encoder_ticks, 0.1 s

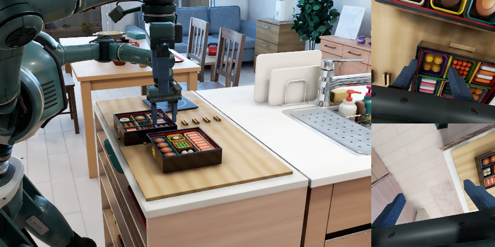R joints -21 135 45 98 -47 97 -143, 391 -273 359, 0 0 -100, 0 100 0, 110. L joints 83 50 -85 104 -95 91 -27, 459 224 77, 0 0 -100, -98 -17 0, 58. Torso joints 381. Base. Camera 300 -1109 590, 16 92 -37, 99 -17 0
1808,3584,2565,3157,1519,3157,417,110,2991,2616,1085,3227,972,3082,1745,58,381,0,0,2048

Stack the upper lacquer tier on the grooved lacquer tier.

1806,3578,2561,3170,1513,3146,421,110,3016,2603,1100,3217,1000,3113,1811,50,388,0,0,2048
